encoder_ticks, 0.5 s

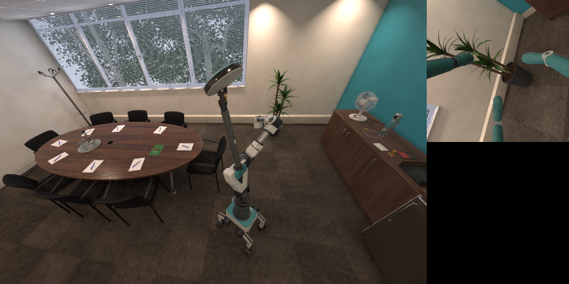R joints 37 141 -57 106 -134 59 114, 227 -916 303, -7 -96 -26, 2 26 -96, 80, tips 0 -46 199, 40 23 199, -40 23 200. Torso joints 167. Base. Camera -368 649 1298, 57 -53 -63, -73 -68 -9
2469,3647,1397,3248,518,2724,3345,80,0,-46,199,40,23,199,-40,23,200,167,0,0,2048

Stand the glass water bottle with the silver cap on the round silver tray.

2470,3647,1396,3248,518,2724,3345,80,0,-46,199,40,23,199,-40,23,200,167,-15,-87,1990
